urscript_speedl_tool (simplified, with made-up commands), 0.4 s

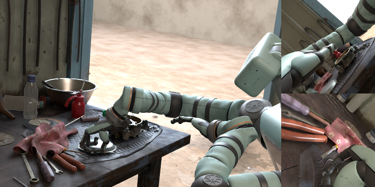R -94 535 1311, -1 100 -7, -99 0 14, 0, tips 14 33 90, 15 50 91, 5 38 54. L 175 456 1275, -39 81 44, 53 59 -61, 19, tips 58 -74 73, 26 -102 96, 4 -110 101. Camera 545, 2 25 97, 100 -9 0

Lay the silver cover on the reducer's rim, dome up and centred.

right: speedl(in_tool([-0.004, -0.002, -0.071, 0.02, 0.47, 0.00]), a=5)
right: rq_move(255)
right: set_thumb([0.000, -0.002, 0.000])
right: set_index([0.000, 0.000, 0.000])
right: set_middle([0.000, -0.002, 0.003])
left: speedl(in_tool([0.001, 0.000, -0.001, 0.00, 0.00, 0.00]), a=5)
left: rq_move(194)
left: set_thumb([0.000, 0.000, 0.000])
left: set_index([0.000, 0.000, 0.000])
left: set_middle([0.000, 0.000, 0.000])
